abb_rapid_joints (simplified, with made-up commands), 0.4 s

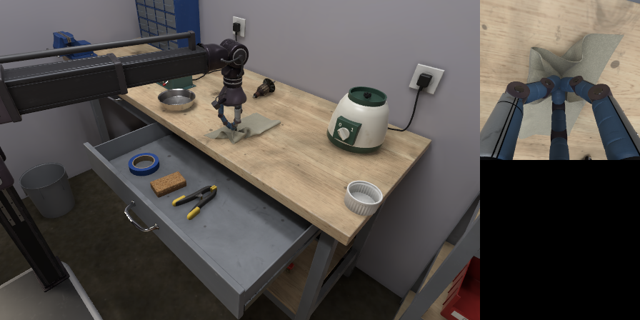R joints -77 206 206 0 -90 -84, 238 831 199, 0 0 -100, -95 33 0, 0, tips 0 -7 146, 4 5 146, -9 3 147. Torso joints 672. Camera 863 206 727, -54 58 -61, 72 70 3
MoveAbsJ [-77.2,205.5,205.5,0.2,-89.8,-83.7], v10, fine, tool0;
g_MoveTo 0.0;
Set_thumb [0.0,-7.3,146.1];
Set_index [3.9,5.3,145.9];
Set_middle [-9.4,2.9,147.0];
Set_torso [671.8];

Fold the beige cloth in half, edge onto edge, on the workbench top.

MoveAbsJ [-79.7,191.4,191.3,0.2,-90.1,-51.7], v150, fine, tool0;
g_MoveTo 29.7;
Set_thumb [0.0,16.2,130.3];
Set_index [-22.4,-13.0,121.5];
Set_middle [23.1,-13.1,120.9];
